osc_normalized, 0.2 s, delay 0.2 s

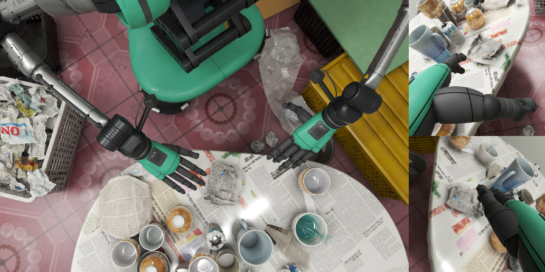R 394 -324 522, 0 2 -100, 93 38 1, 30, tips 55 104 74, 27 144 97, 4 153 102, -17 142 102, -40 123 85. L 531 -17 525, -14 -1 -99, -23 97 2, 96, tips 83 -8 103, 26 -141 100, 4 -133 118, -17 -142 100, -37 -117 92. Camera 495 -291 1375, -12 9 -99, 58 81 0

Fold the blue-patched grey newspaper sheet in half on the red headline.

done
